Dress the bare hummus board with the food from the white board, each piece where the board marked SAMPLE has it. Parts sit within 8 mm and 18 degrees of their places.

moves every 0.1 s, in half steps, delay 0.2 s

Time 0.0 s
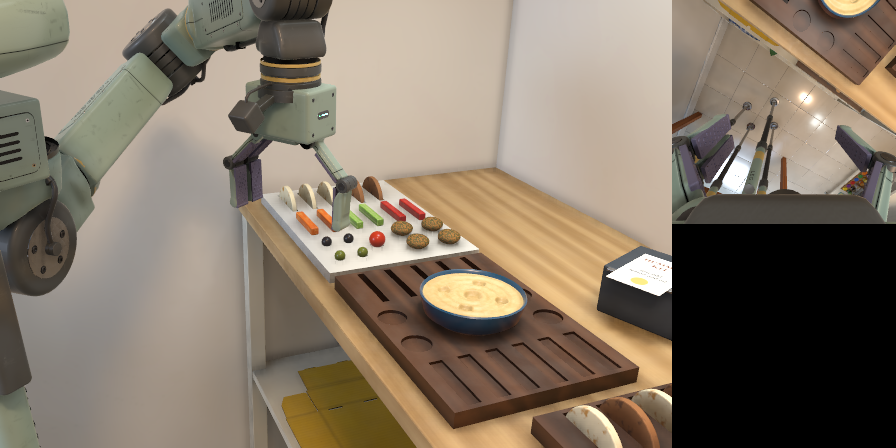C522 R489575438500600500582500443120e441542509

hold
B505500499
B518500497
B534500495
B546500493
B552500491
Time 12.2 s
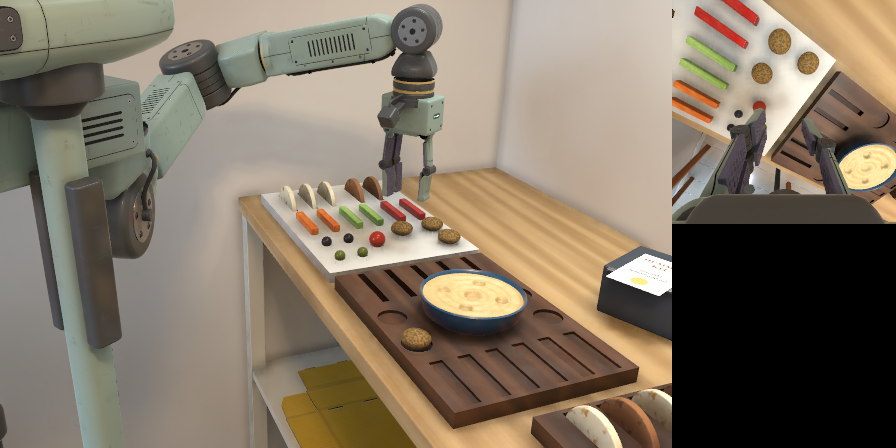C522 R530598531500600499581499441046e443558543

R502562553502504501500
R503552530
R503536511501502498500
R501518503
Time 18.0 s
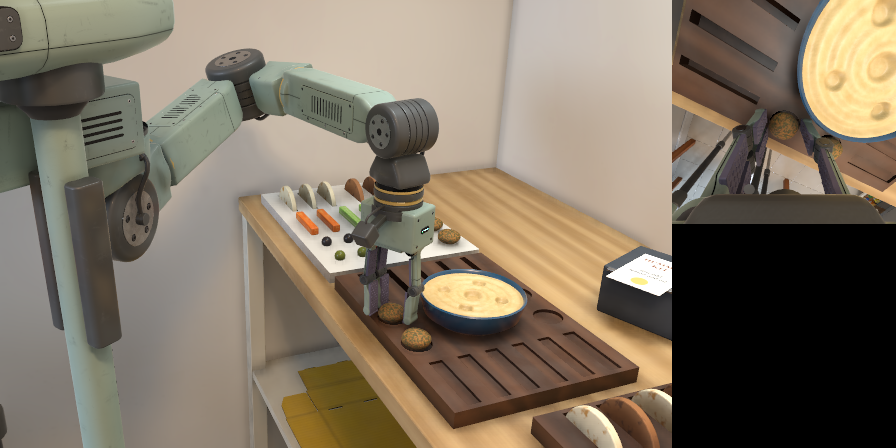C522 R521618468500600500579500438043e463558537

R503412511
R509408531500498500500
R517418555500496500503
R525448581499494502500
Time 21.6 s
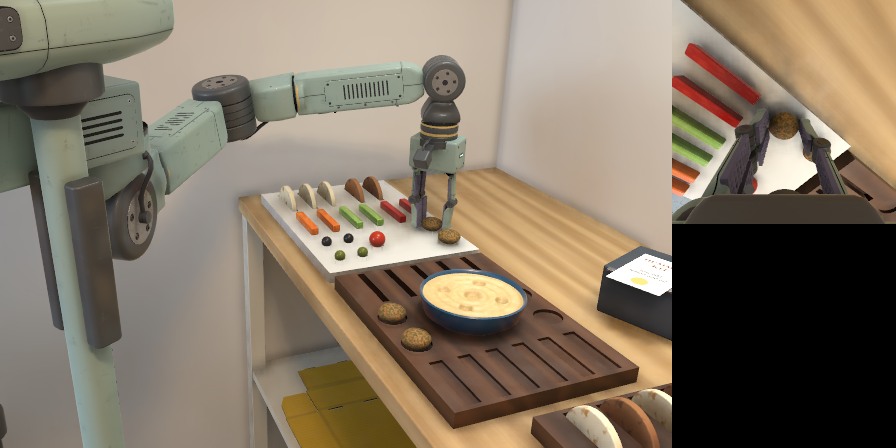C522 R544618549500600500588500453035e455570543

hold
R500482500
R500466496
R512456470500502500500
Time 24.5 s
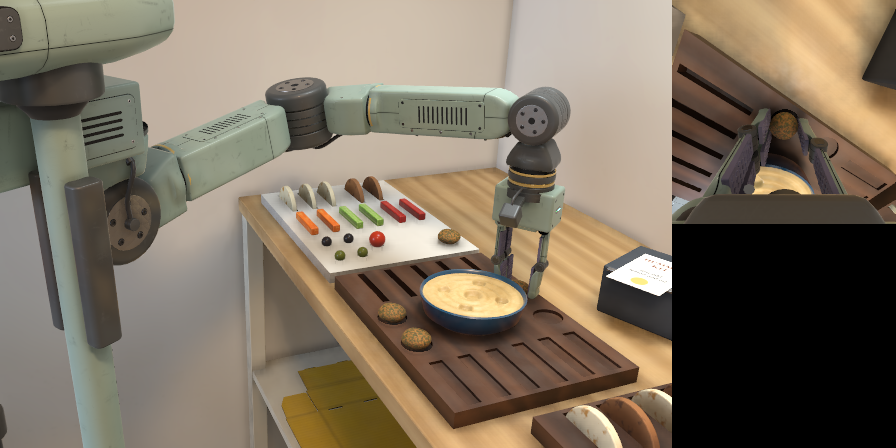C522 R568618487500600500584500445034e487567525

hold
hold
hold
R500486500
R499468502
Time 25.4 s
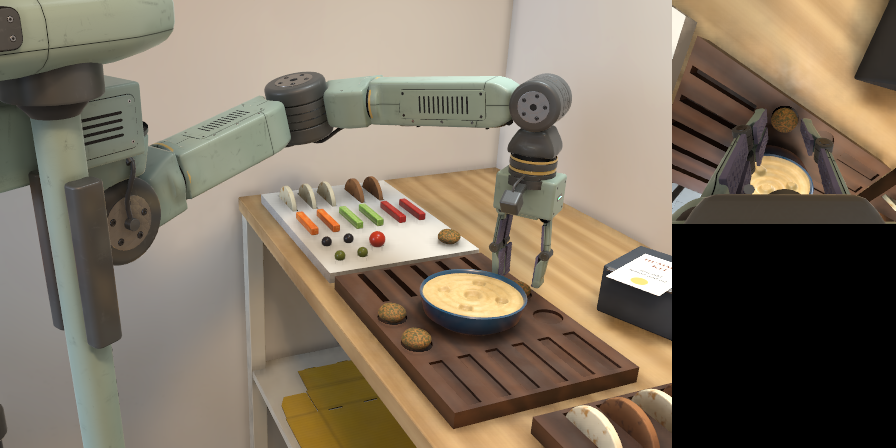C522 R568609488500600500583500445043e486561523

R473456575500528500500
R468482586500532500500
R465498594500534500500
R463500597500534500500e447496533
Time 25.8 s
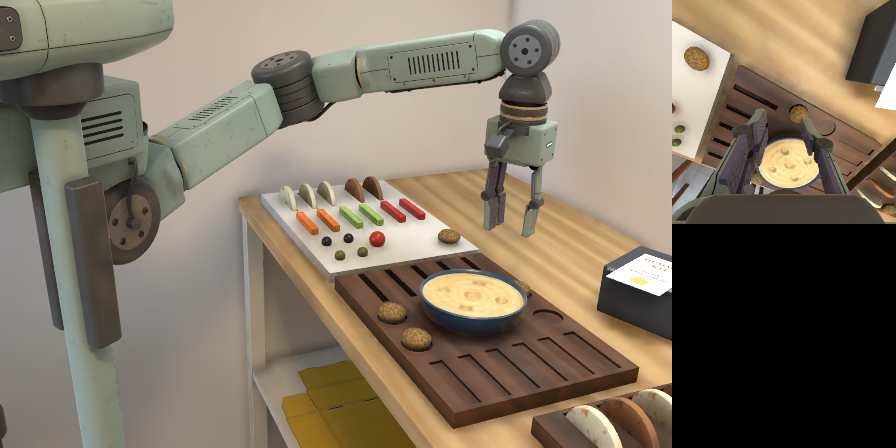C522 R563597500500600500573500432043e479558528

R463500595500534500500e448486527
R464502593502534501500e452494524
R466518589502532501500e459510524
R469538580500530500500
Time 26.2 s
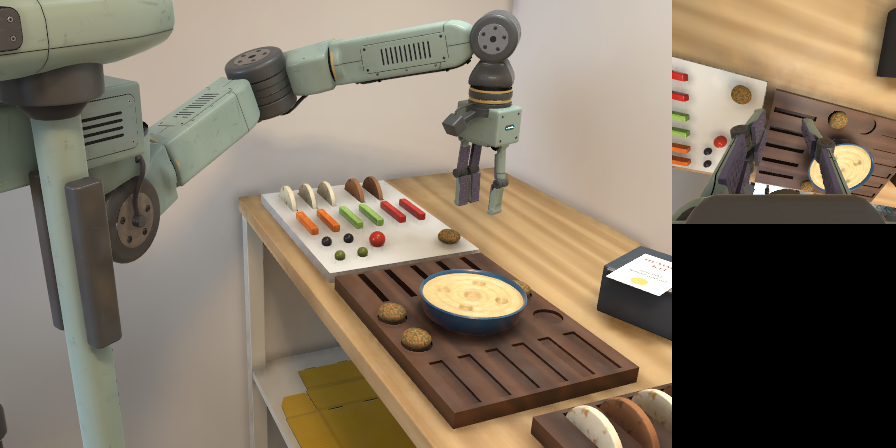C522 R556596520501600500554499416046e467557535

R480558556500520500500
R491566525502510501500
R499554506
R499534502
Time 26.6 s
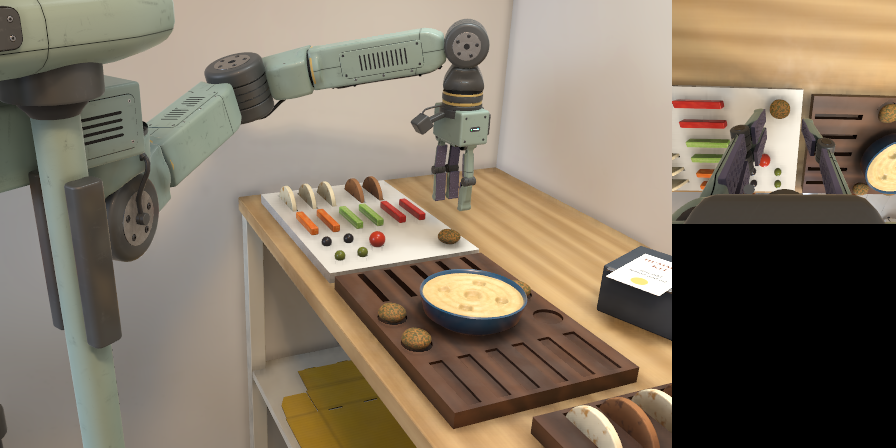C522 R550606535500600500538499407046e461563539

R498514499
hold
hold
hold
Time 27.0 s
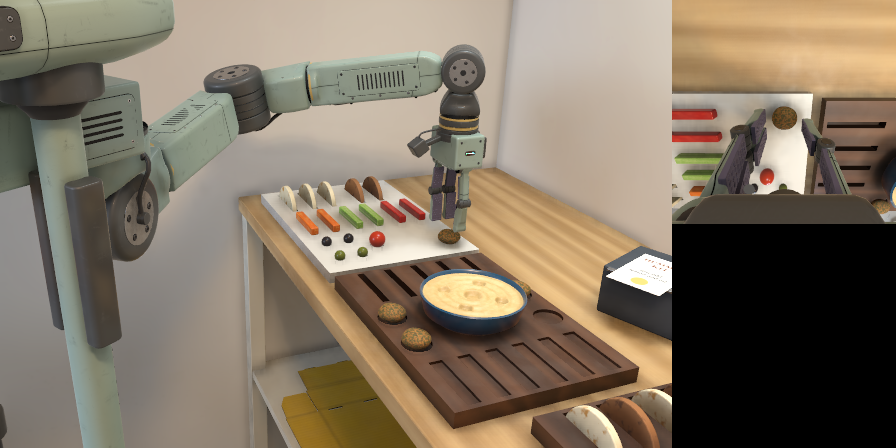C522 R550612535500600500537500407046e461565540

R500512500
R500524500
R502528501
R502524501
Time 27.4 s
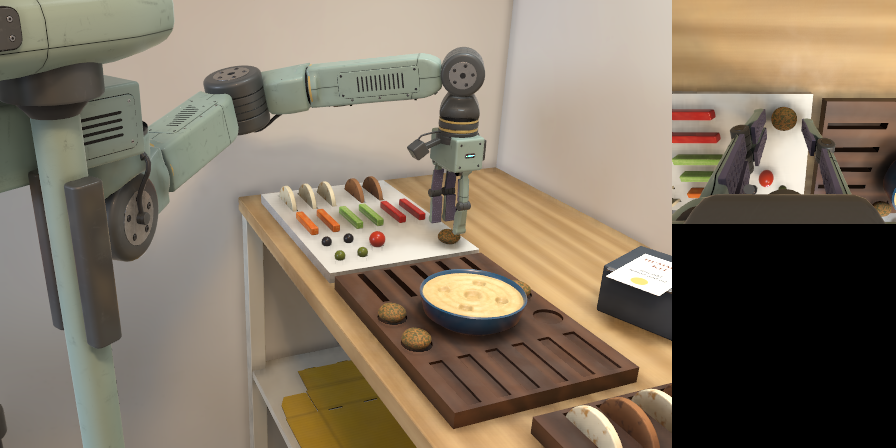C522 R550614535500600500537500407046e461566540

R500516500
R498508499
hold
R500500500
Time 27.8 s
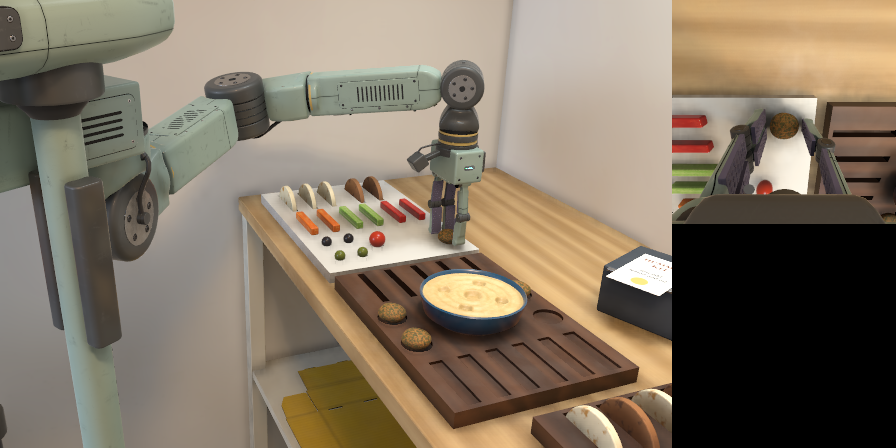C522 R550618535500600500537500407046e460568541

R500500500500500500486
hold
hold
hold
hold
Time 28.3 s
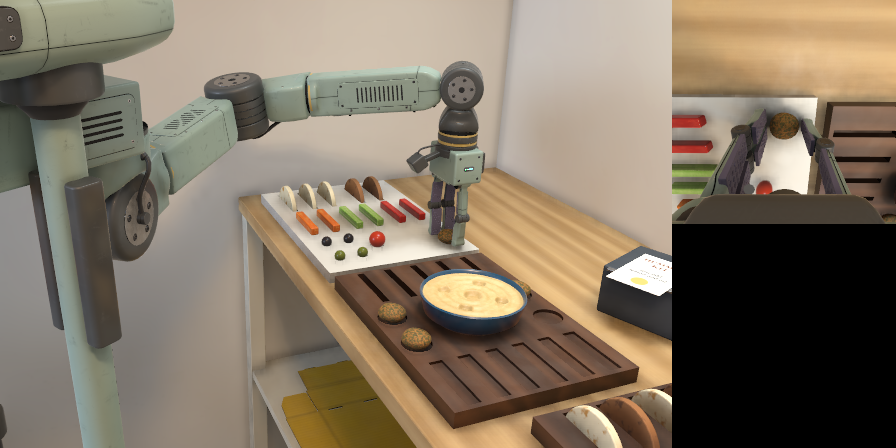C522 R550618535500600500537500407039e460568541

hold
hold
hold
R500482500
R503464495
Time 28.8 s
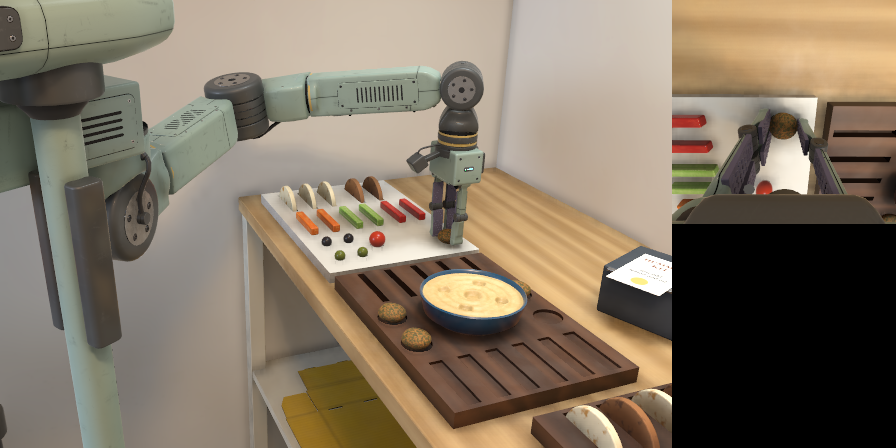C522 R550618535500600500537500407034e460568541

R515456465
R526456431
R535466409
R539478399
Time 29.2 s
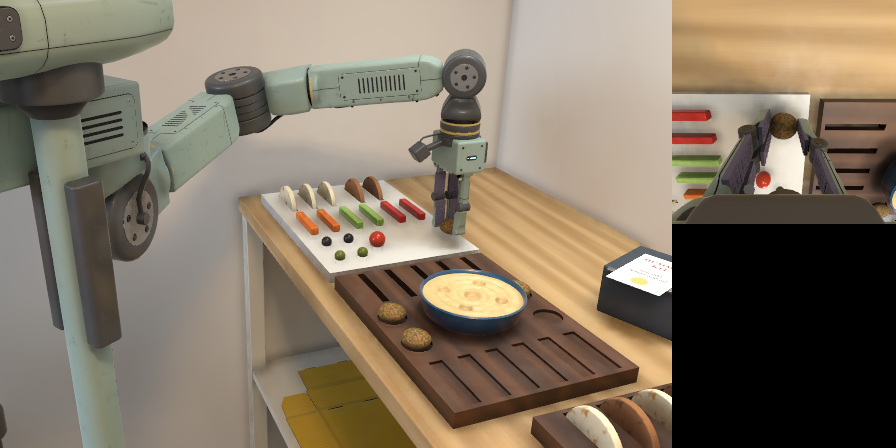C522 R552611530500600500537500407034e464564538

R541488396
R542494394
R541498396
R540502398498500499500
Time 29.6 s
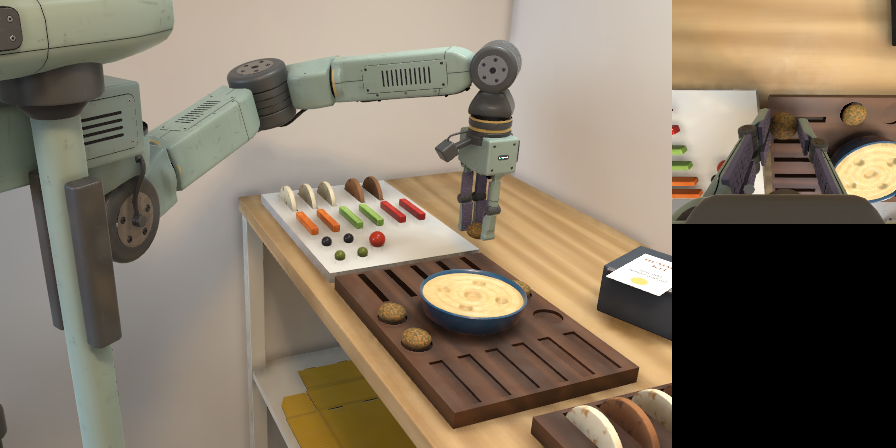C522 R560607509500600501537501407034e476561531

R540508398
R541514396
R537522405
R532526418
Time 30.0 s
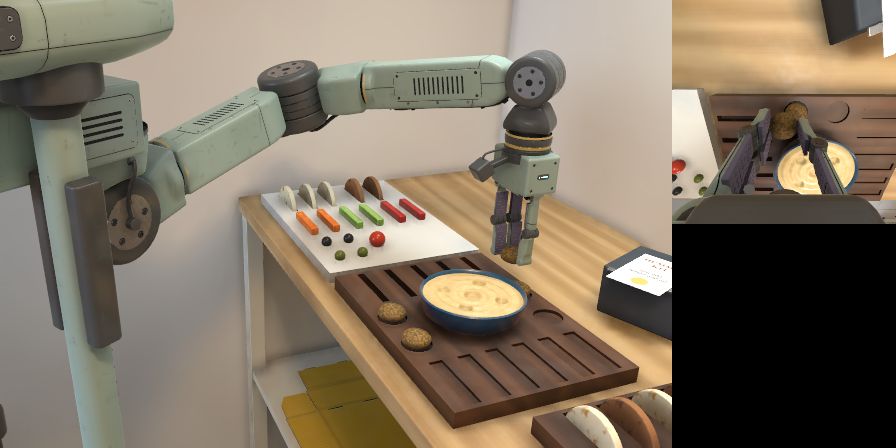C522 R569608486500600500537500407034e489561521

R521528447
R511526471
R505514489
hold
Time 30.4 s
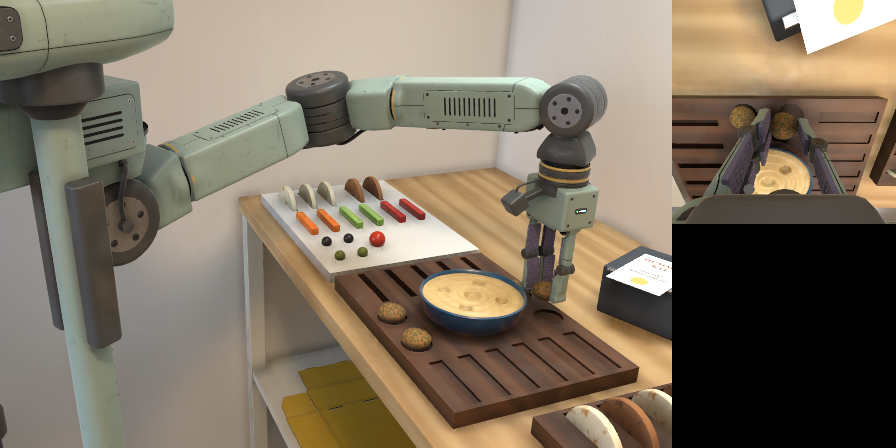C522 R575613471500600500537500407034e496564514

hold
R499500502
R499502502
R500510500
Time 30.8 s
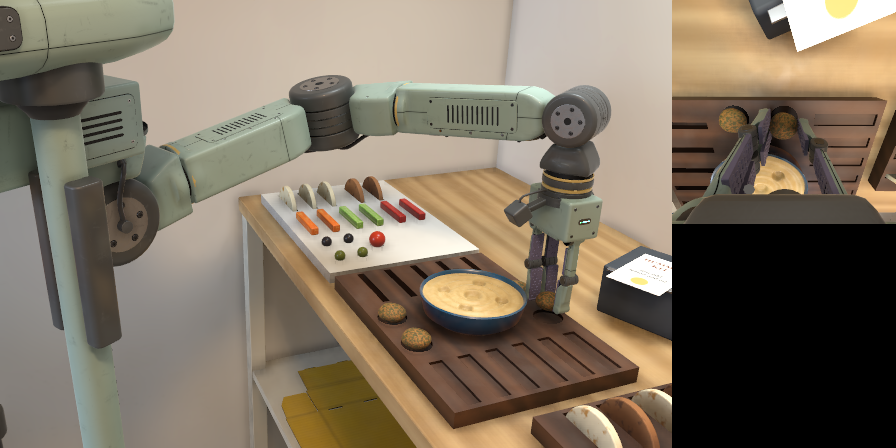C522 R575614470500600500537500407034e496564514

R502518501
R502518501
R499516502
hold
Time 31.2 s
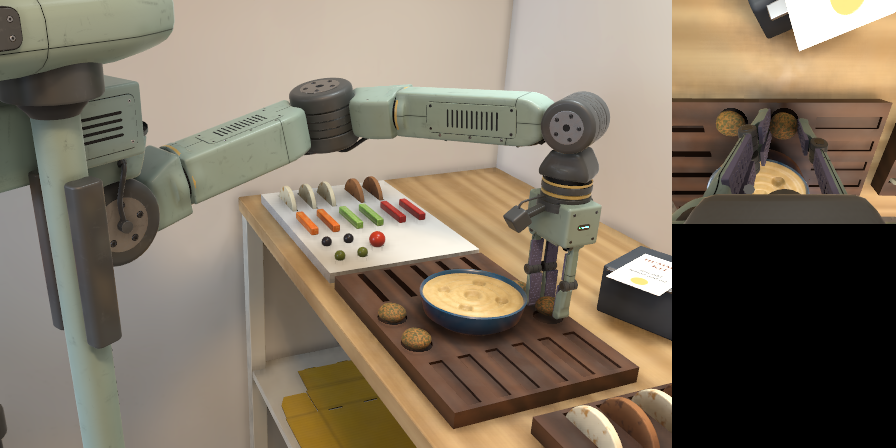C522 R575617471500600500537500407034e497565514

R500504500500500500509
hold
hold
hold
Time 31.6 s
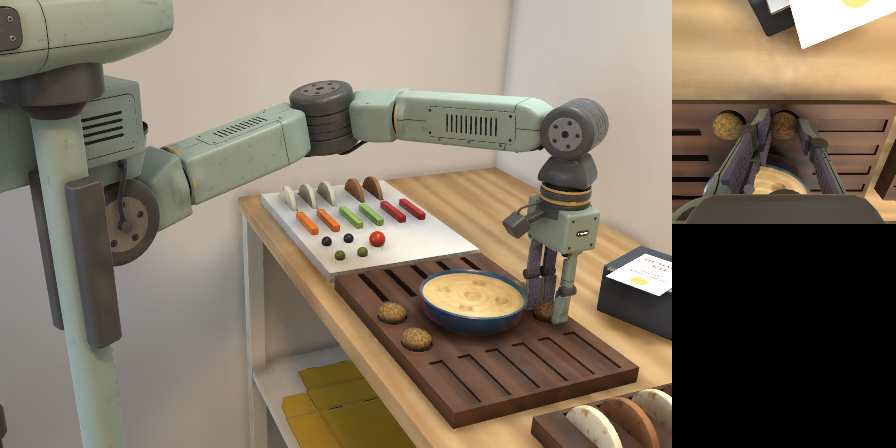C522 R575618471500600500537500407040e497566514

hold
hold
R500484500
R500464500
R497436501
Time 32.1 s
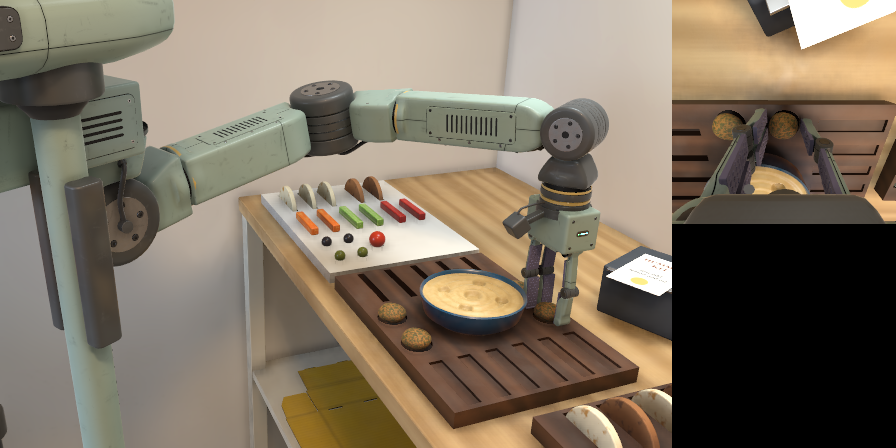C522 R575617471500600500537500407043e496565514

R492414505
R477406519500496500500
R458416533500492500483
R439450549500490500500
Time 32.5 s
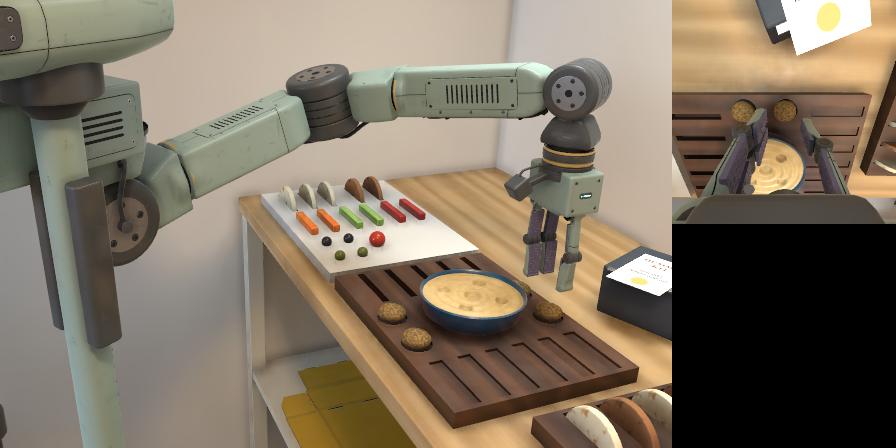C522 R573601472501600500538500408043e494557514

R426478562499488502500
R417494569499486502500
R416498568499486502500
R417502566501488503500
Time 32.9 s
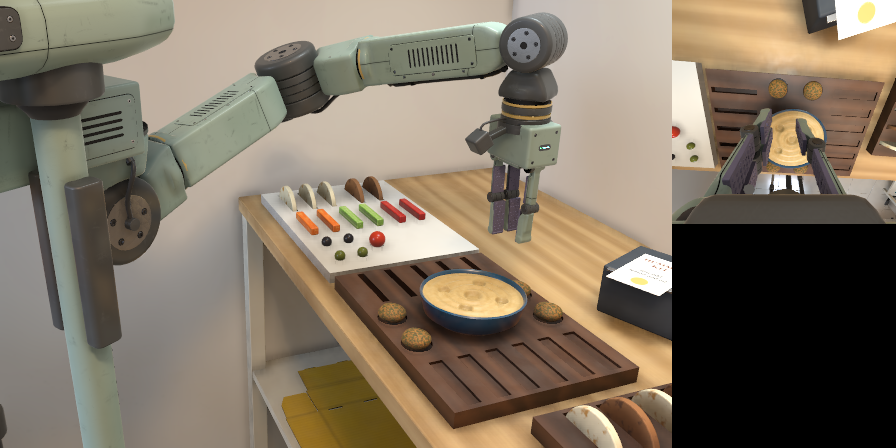C522 R558593485501600500546499411026e480553526

R417502566501488503500
R415504569499486502500
R415504569500486500500
R418512567499486502500
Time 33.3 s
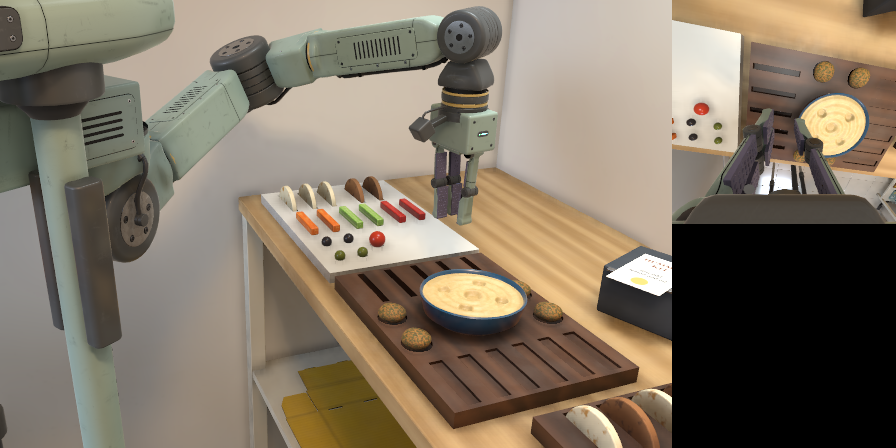C522 R540593499501600500554500416026e460554537

R418522567501486503500
R423536563501488503500e403508520
R429548557500488500500e402496510
R444560545500490500500
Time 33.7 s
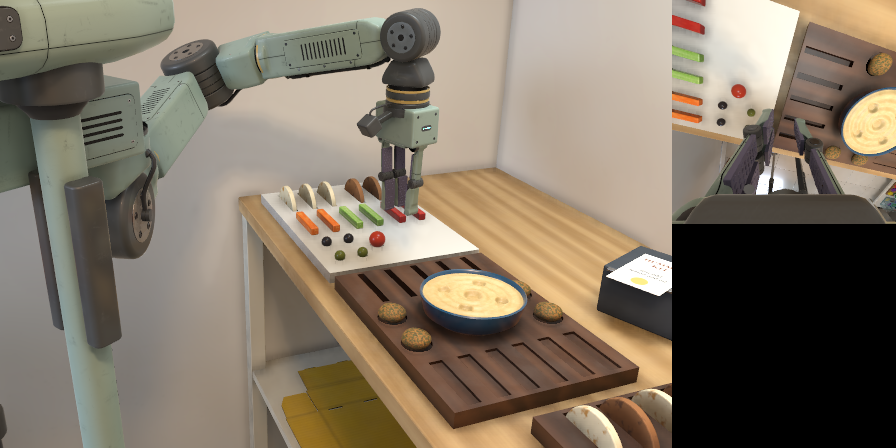C522 R525597511501600500562500421026e445557542

R457566535499494502500
R477554519
R491534506
R497516501
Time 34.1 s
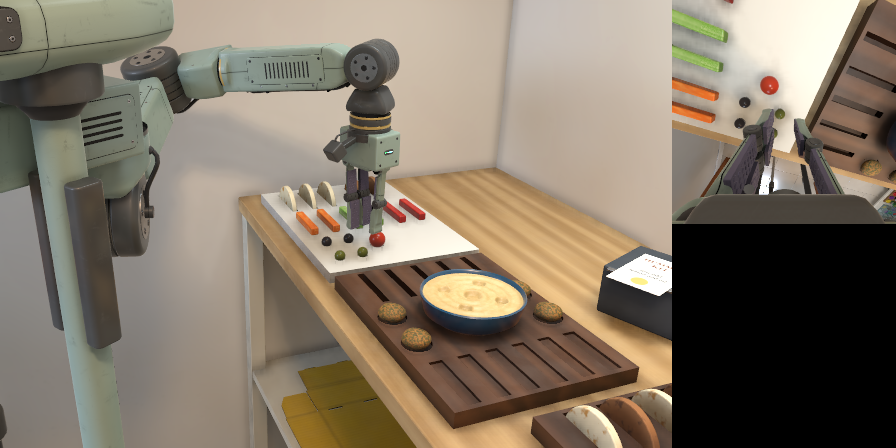C522 R513610521500600500566499425026e428560545

hold
hold
hold
R500514500500498500500
R500528500
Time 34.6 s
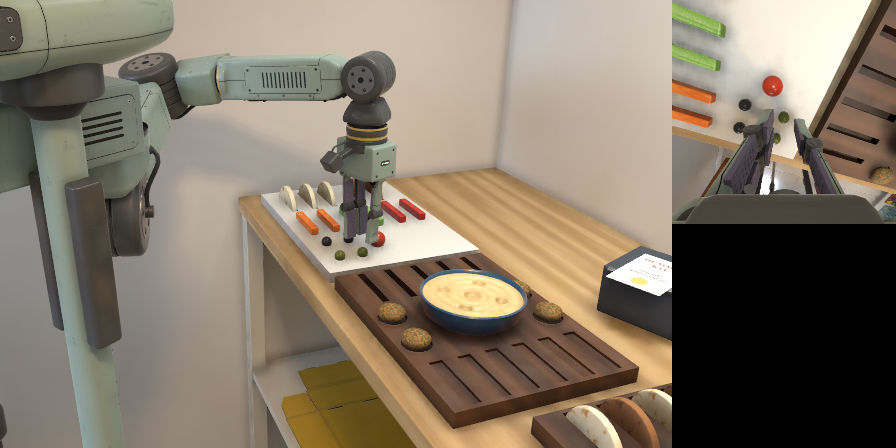C522 R513613521500600500566500425026e426562545

R500530500
R500524500
R500516500
R500508500
